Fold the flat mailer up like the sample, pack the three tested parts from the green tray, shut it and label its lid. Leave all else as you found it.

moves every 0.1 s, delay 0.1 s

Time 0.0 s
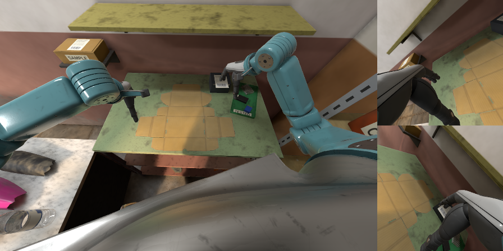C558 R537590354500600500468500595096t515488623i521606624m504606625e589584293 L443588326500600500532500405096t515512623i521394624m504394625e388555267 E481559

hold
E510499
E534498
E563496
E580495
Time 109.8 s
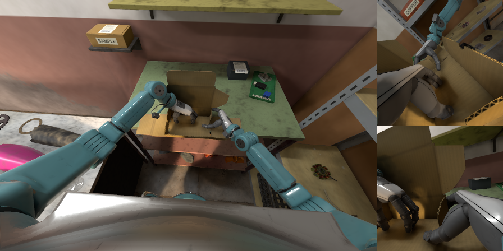C557 R517627345422553532521474594067t520506624i521588625m504589625e581602243 L489628341501600501400501499060t514490624i521414626m504416625e422587288 E504557

Rt471491495i501500500 Li500504500
Rt471491495
L494517500t497508500
R500514499t471491494i501501500 L494516500i501504500
L495512500
L496507500t497508499i500504499
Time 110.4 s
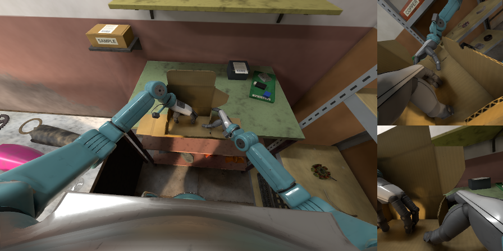C557 R516626345422553533521474594068t519506625i521589625m504589625e580602242 L489628341500600501400500499059t514490625i521416625m504416625e422587288 E504557

Rt474490495 L497500501
Rt491499499i500496500m500498500 L499492501t500501500
Rt495506500i500493500m500497500 L498479499t503495500i500498500m499500500
Rt496511500i499491500m500495500 L495467496500499500500t503493501i500497501m500503500
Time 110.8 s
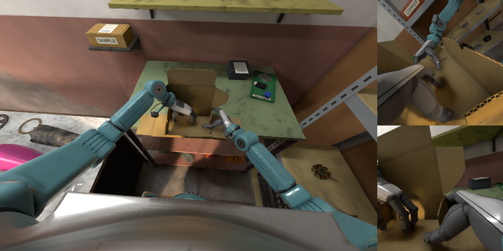C557 R517626345422553532521474594068t520505625i521589625m504589625e581602242 L488626341500600500400500499067t512497624i521419625m505412626e422587288 E504557

Rt493507501i499494501m500498500 L487462494498496500500m500504499
Rt492506500i499494500m500496500 L477461493496491500500t501497500e482496498
Rt491501500i500496500m500498500 L468469493494487499500
Rt491499500 L461482494493484499500
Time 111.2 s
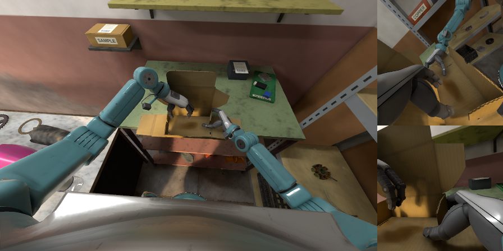C557 R517627344423554532520473594058t525512625i521585625m504585625e581602242 L483610338500600498400500492060t515491625i521416625m504416625e416584289 E504557

Rt491498500i500498500 L459493497492483498500
Rt491497500m500501500 L461498498491484497500
Ri500499500 L467502499490484496500
L474505501489484495500
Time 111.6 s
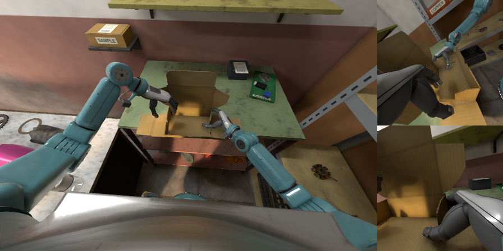C557 R517627344423554533520472594057t525512625i522584625m504583625e581602242 L467605335505599488405501469059t515490624i521416625m504416625e404585282 E504557

Rt490496500 L479506502489485495500
L480507501489486495500
L482507501489486494500
L484508502490485494500
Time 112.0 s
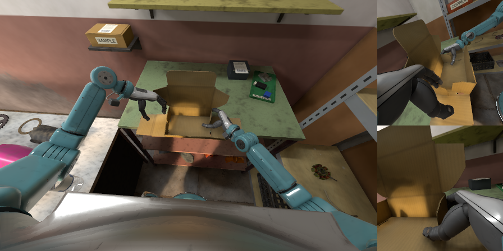C557 R517627344423554533520472594058t525512625i522585625m504584625e581602242 L456607335519595473416501446059t515490624i521416625m504416625e397586276 E504557

L490511502490485493500
L497515502491485491500
L502517503491486490500
L503517503491486490500
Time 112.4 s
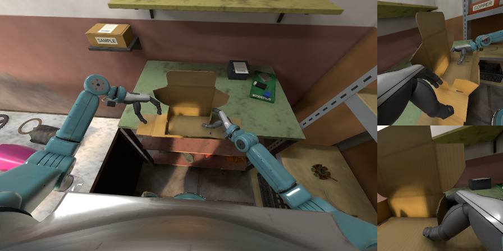C557 R517628344423554533520472594058t525512625i522585625m504584625e581602242 L453611335534588467428501430059t515490624i521416625m504416625e397589271 E504557

L503517503492486491500
L503517502493487491500
L502513501494490493500
L501508501496494496500
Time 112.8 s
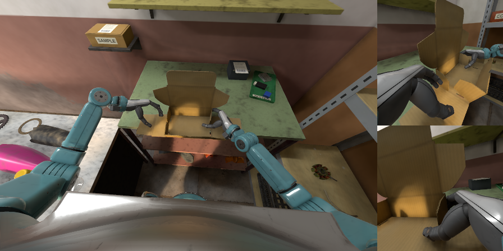C557 R517628344423554533520472594058t525512625i522585625m504584625e581602242 L455617336553577465444501417059t515490624i521416625m504416625e399593266 E504557

L501504501
hold
hold
hold
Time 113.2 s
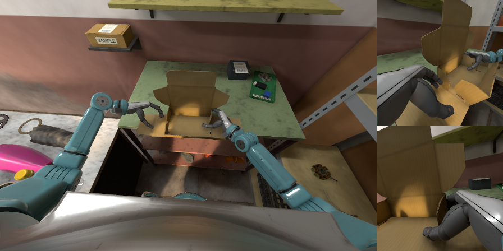C557 R517628344423554533520472594058t525512625i522585625m504584625e581602242 L456619336557574465448500414059t515490624i521416625m504416625e400595264 E504557

hold
hold
L500500500
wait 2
L501502501500499499500
L504504501499498498500
L511507500498496497500
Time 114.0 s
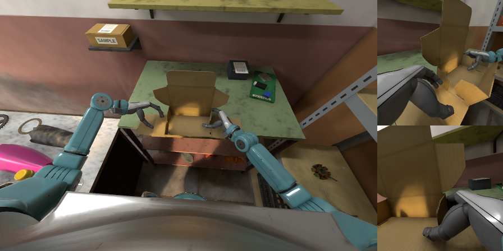C557 R517628344423554533520472594058t525512625i522585625m504584625e581602242 L456619336558574466449500414059t515490624i521416625m504416625e401595263 E504557

L516509500497495496500
L518507500498496496500
L516504499
L513502499
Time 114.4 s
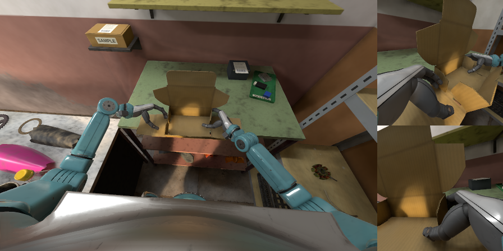C557 R517628344423554533520472594058t525512625i522585625m504584625e581602242 L462622336563570467454500411059t515490624i521416626m504416625e404597262 E504557

L508500499500499500500
L497499499
L487498498
L481498492499497499500
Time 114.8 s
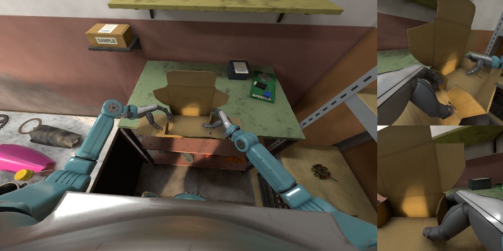C557 R517628344423554533520472594058t525512625i522585625m504584625e581602242 L464622335564570468455500411059t515490624i521416626m504416625e404598261 E504557

L479499484499494498500
L481499474498491496500e489506460
L485499470498489495500
L490500477498491497500
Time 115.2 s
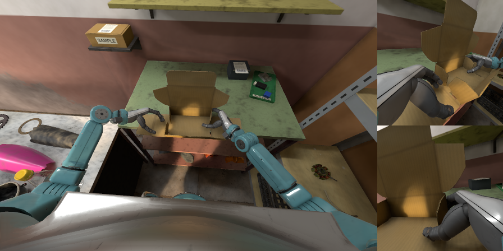C557 R517627344423554533520473594058t525512625i522585625m504584625e581602242 L457621329569567472462500407059t515490624i521416626m504416625e400599251 E504557

L495500488499495498500
L498501496
hold
hold
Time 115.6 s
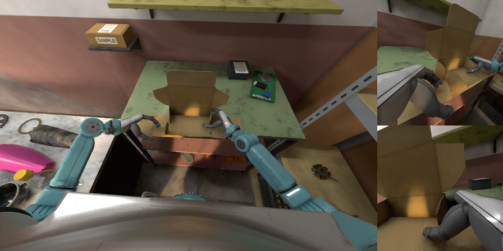C557 R517627344423554533520473594058t525512624i522585625m504584625e581602242 L454620322573564478471500404059t515490624i521416626m504416625e399600240 E504557

hold
L501501497
L502501491500499500500
L504503475500498499500
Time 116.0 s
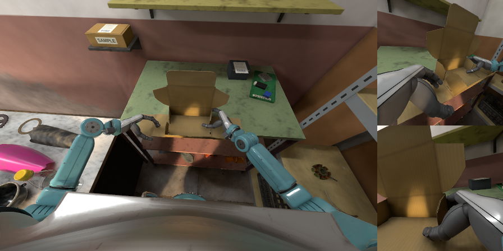C557 R517627344423554533520473594058t525512624i522585625m504584625e581602242 L455620321573564478471500404059t515490624i521416626m504416625e399600239 E504557

L507504461499497498500
L509504452499497498500
L511505451499497498500
L518505459500497499500e515494455
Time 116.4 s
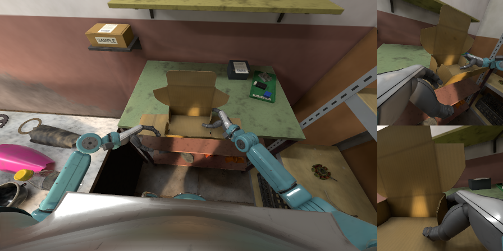C557 R517627344423554533520473594058t525512624i522585625m504584625e581602242 L458622304576563481475500403059t515490624i521416626m504416625e400598217 E504557

L527504470500498499500e521499468
L538502484e525505485
L545500495e529511499
L548498502e533514507
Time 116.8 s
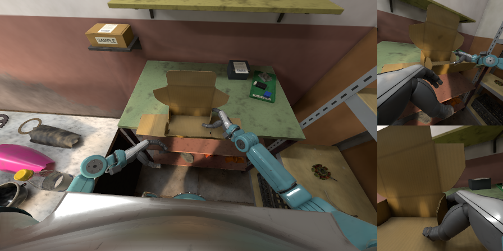C557 R517627344423554533520473594058t525512624i522585625m504584625e581602242 L468623293577562483478500402059t515490624i521416626m504416625e407598209 E504557

L547498505e527513512
L542495508e515510519
L535494511e506508525
L524493515e500507527
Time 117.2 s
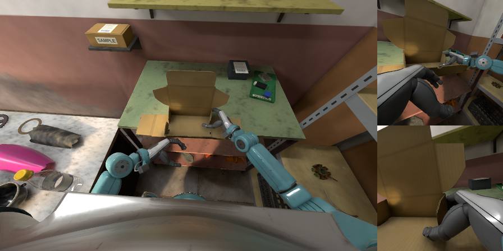C557 R517627344423554533520473594058t525512624i522585625m504584625e581602242 L488622295577562482477500403059t515490624i521416626m504416625e418603214 E504557

L515492516e497506527
L508493515e499504521
L504495511
L501498506
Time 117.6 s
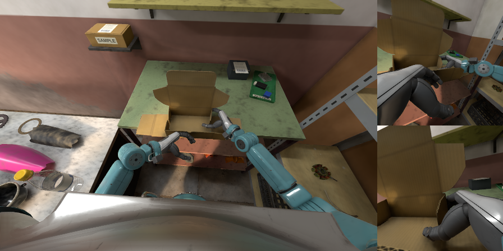C557 R517627344423554533520473594058t525512624i522585625m504584625e581602242 L496619301577562482478500403059t515490624i521416626m504416625e418606224 E504557

L500499503
hold
Lm499498501
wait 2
L499501500
L498501500m500499499
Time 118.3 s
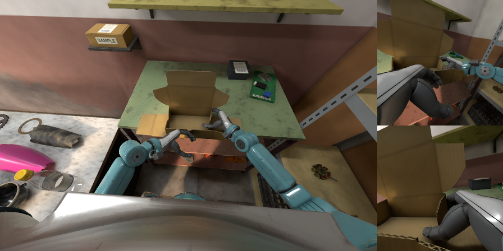C557 R517627344423554533520473594058t525512624i522585625m504584625e581602242 L496618302577562483478500403059t515490624i521416626m504416626e418606226 E504557

L495502498
L492502496
L487502495
L483503495
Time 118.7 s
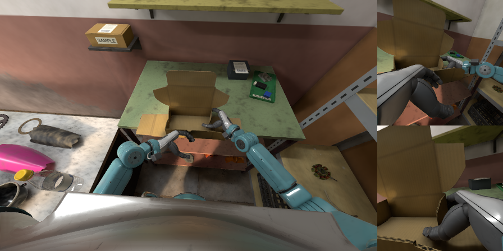C557 R517627344423554532520473594058t525512624i522585625m504584625e581602242 L494618301577562483478500403059t515490624i521416626m504415625e415605224 E504557

L475504494m500501500
L467503493
L457503494
L451503496e460478490
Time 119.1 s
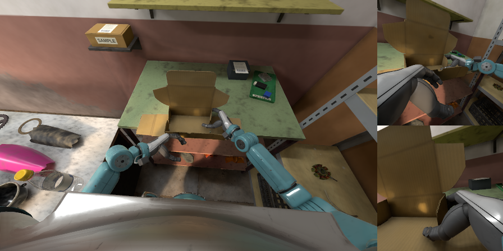C557 R517627344423554533520473594058t525512624i522585625m504584625e581602242 L482620298577562483478500403059t515490624i521416626m504416625e402599219 E504557

L449502500499499500500e463476491
L449502504499497499500e469477492
L452504511500493499500e480482491
L456506516500488498500e492490489
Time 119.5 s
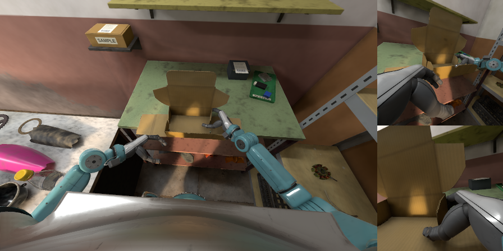C557 R517627344423554533520473594058t525512624i522585625m504584625e581602242 L462620298577561484480500402059t515490624i521416626m504416625e391592216 E504557

L460507519500484497500
L464507518499484497500
L476505513499489498500
L488503507500494499500
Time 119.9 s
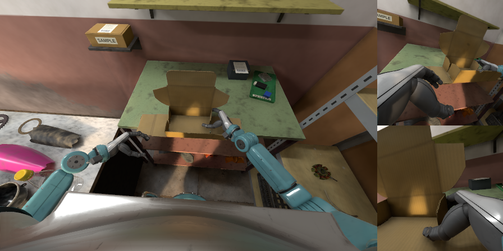C557 R517627344423554533520473594058t525512624i522585625m504584625e581602242 L445622306581558500500500400059t515490624i521416626m504416625e389589212 E504557

L495502504
hold
hold
hold
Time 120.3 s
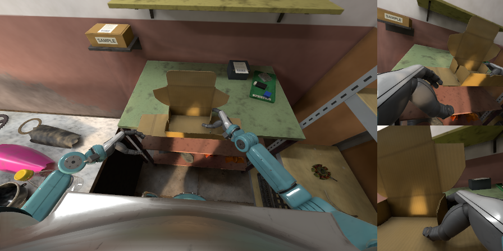C557 R517627344423554533520473594058t525512624i522585625m504584625e581602242 L442623308582557504505500400059t515490624i521416626m504416625e390589211 E504557

Le507504498
Le519512496
Le528517495
Le531518497
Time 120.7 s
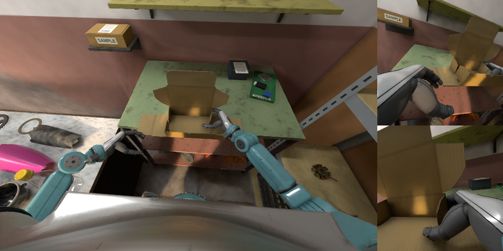C557 R517627344423554533520473594058t525512624i522585625m504584625e581602242 L442623308582557504505500400059t515490624i521416626m504416625e396593210 E504557

Le532516499
Le527513500
hold
hold
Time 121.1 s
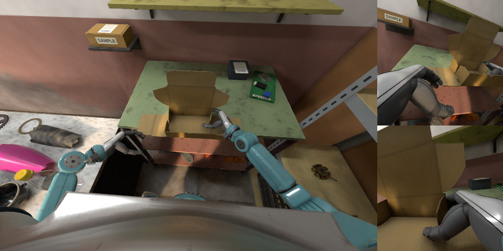C557 R517628344423554533520473594058t525512624i522585625m504584625e581602242 L442623308582557504505500400059t515490624i521416626m504416625e406598210 E504557

hold
L499501500500499499500
L498503500500497498500
L494507500500492495500
L490511500501488492500
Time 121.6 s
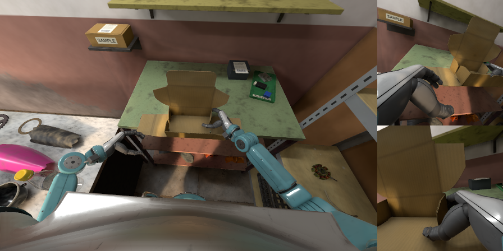C557 R517627344423554533520473594058t525512624i522585625m504584625e581602242 L441624308583556507508500400059t515490624i521416626m504416625e409598208 E504557

L489515499502486490500e518500486
L489519500502486491500e511498488
L491525504501490494500e499499498
L494528509500494497500e496503509
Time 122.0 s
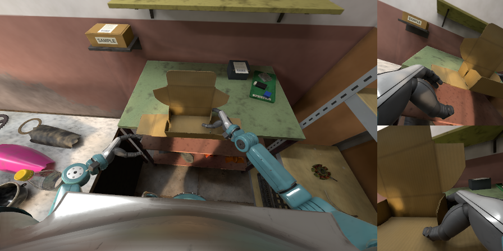C557 R517627344423554533520473594058t525512624i522585625m504584625e581602242 L437629308586545523526500403059t515490624i521416626m504416625e414598204 E504557

L497519517e496506516
L501503522500500500500
L503486518501502501500
L503476511503504503500
